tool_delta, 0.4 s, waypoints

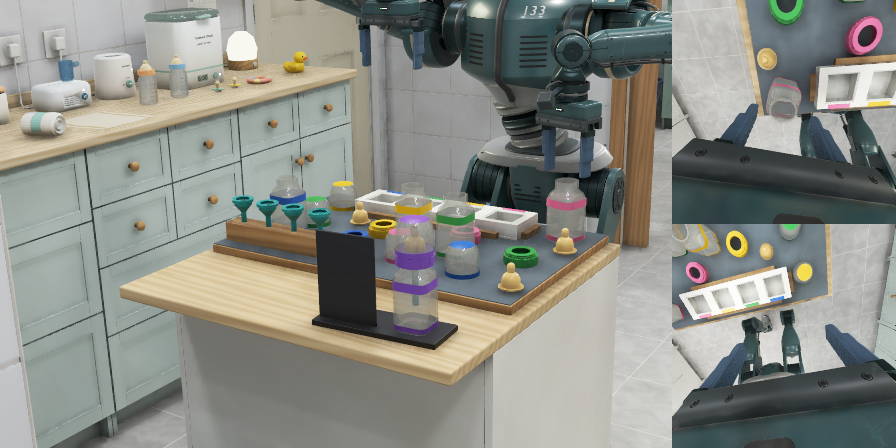R 100 287 2007, 0 100 0, -81 0 58, 110. L 394 446 1725, 0 100 0, -60 0 80, 70. Base. Camera 1401, -1 30 95, 100 4 0

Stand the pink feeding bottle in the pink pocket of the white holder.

R556514527500500502460 L500500537500500501500 B500500500
